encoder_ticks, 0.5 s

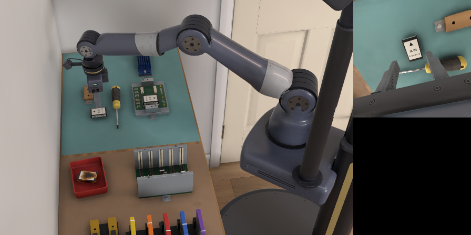R joints -21 68 30 0 82 159, 672 238 80, 0 1 -100, 67 -74 -1, 53. Torso joints 482. Base. Camera -256 1214 1245, 38 -61 -69, -85 -53 0
1808,2819,2393,2053,2976,3858,53,482,0,0,2048

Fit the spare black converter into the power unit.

1810,2852,2402,2053,2933,3854,53,482,0,0,2048
